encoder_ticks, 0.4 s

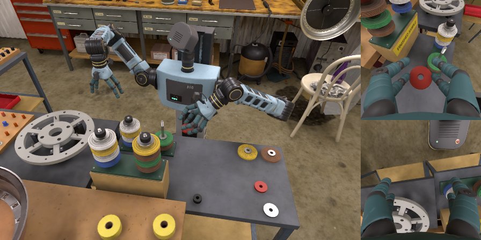R joints 13 136 16 108 -36 100 114, 329 -315 985, 0 0 -100, 0 100 0, 112, tips 19 -66 131, 19 66 131, -19 66 131, -19 -66 131. L joints 104 62 -66 115 -66 70 -91, 447 104 991, 37 -67 -65, -88 -48 0, 40, tips 19 28 131, 19 -28 131, -19 -30 131, -19 30 131. Torso joints 440. Base. Camera 1088 273 1610, -71 -21 -67, -29 96 1
2198,3600,2228,3276,1635,3181,3344,112,19,-66,131,19,66,131,-19,66,131,-19,-66,131,3230,2752,1300,3356,1298,2839,1015,40,19,28,131,19,-28,131,-19,-30,131,-19,30,131,440,0,0,2048

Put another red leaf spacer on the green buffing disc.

2198,3600,2228,3276,1635,3181,3344,112,19,-66,131,19,66,131,-19,66,131,-19,-66,131,3264,2563,1279,3327,1241,2802,1124,41,19,28,131,19,-28,131,-19,-20,129,-19,20,129,440,0,0,2048
